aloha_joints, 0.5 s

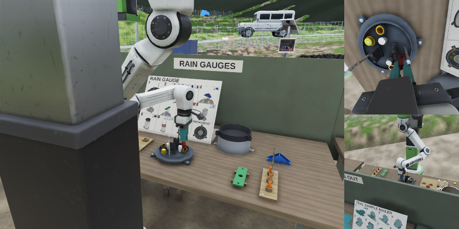R joints -89 45 110 114 -42 -94 -118, 630 46 71, 0 0 -100, 100 -6 0, 13. Torso joints 542. Base. Camera -340 -272 548, 88 35 -33, 36 -93 0
[-1.556, 0.785, 1.916, 1.993, -0.733, -1.643, -2.062, 0.14, 0.542, 0.000, 0.000, 0.000]

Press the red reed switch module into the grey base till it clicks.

[-1.560, 0.780, 1.926, 1.981, -0.725, -1.630, -2.057, 0.00, 0.542, 0.000, 0.000, 0.000]
